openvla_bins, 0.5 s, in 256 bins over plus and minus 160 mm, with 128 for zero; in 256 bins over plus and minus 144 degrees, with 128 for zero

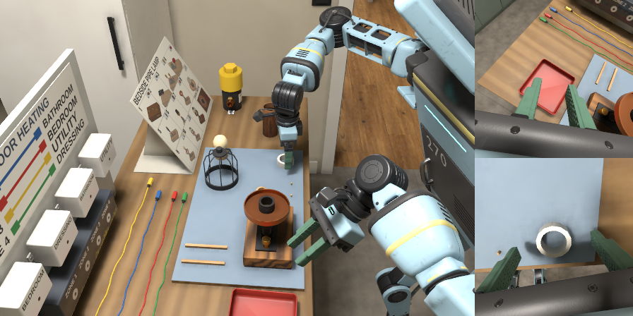R 148 -13 1375, 4 77 64, -4 -64 77, 100. L 117 177 855, -65 68 33, -25 -61 75, 35. Base. Camera 927, -4 -77 -64

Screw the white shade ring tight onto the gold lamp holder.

130 141 139 128 128 128 157 128 128 128 128 128 128 81 128 128 128
